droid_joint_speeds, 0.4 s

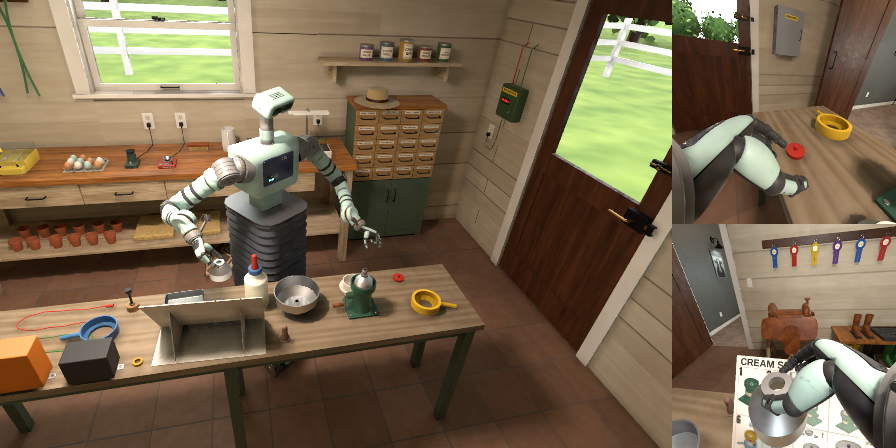R joints -37 40 48 129 86 -63 70, 282 -500 338, 56 48 -67, 65 -76 1, 22, tips 14 16 104, 13 62 105, 5 38 53. L joints 13 40 -39 103 -1 -58 149, 497 226 142, 60 -49 -63, -64 -77 0, 30, tips 13 -10 104, 12 -69 105, 5 -36 62. Torso joints 363. Base. Camera 1333 -1122 1274, -53 66 -54, 76 65 5

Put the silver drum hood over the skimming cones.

[0.53, 0.33, -0.62, 0.25, -0.45, -0.19, 0.68, 0.92, 0.000, 0.000, 0.000, 0.000, 0.000, 0.000, 0.000, 0.000, 0.000, 0.00, 0.00, 0.00, 0.00, 0.00, 0.00, 0.00, 0.64, 0.000, 0.000, 0.000, 0.000, 0.000, 0.000, 0.000, 0.000, 0.000, -0.001, 0.000, 0.000, 0.000]
